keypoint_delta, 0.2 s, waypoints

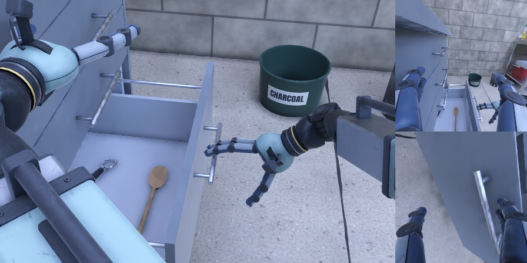R 86 731 736, -74 67 6, -61 -71 36, 126, tips 0 -75 146, 12 74 147, -12 74 147. L -157 297 575, 21 7 98, 98 -3 -21, 126, tips 0 75 145, 12 -74 147, -12 -74 147. Camera 910, 1 64 77, 100 -1 0

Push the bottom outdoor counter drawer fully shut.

R466502505499500501500499499t500500500 L500500500
